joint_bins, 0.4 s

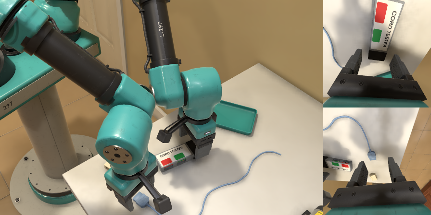R joints -9 48 89 -25 46 -151, 707 -186 94, 4 5 -100, -5 -100 -5, 52. L joints -19 58 83 -26 48 103, 708 37 46, 0 0 -100, -91 42 0, 70. Camera 973 -441 731, -43 55 -72, 78 62 1

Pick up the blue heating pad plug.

128 128 128 128 128 128 141 128 129 128 128 127 128 191
